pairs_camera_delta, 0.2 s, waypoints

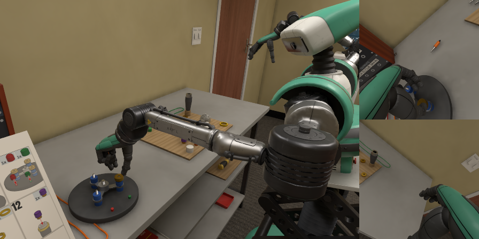R 413 -306 1232, -4 92 40, -82 -26 51, 96, tips 15 -12 123, 21 106 124, 4 106 125, -13 107 122, -28 104 102. L -172 138 696, -4 92 40, 82 26 -52, 32, tips 11 -25 123, 23 -73 126, 7 -72 125, -10 -40 66, -21 -39 59. Base. Camera 496, 4 -92 -40

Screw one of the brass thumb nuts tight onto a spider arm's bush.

R: position x=+0 y=+0 z=+0 | L: position x=+0 y=-1 z=-10 rotation rx=+0.3 ry=-4.4 rz=-1.9 grip=+3 thumb thumb_x=+3 thumb_y=+4 thumb_z=+1 index index_x=+0 index_y=+0 index_z=+0 middle middle_x=+0 middle_y=+0 middle_z=+0 ring ring_x=+0 ring_y=+1 ring_z=-1 little little_x=+0 little_y=+0 little_z=+0 | base forward=+0 left=+0 turn_left=+0.0
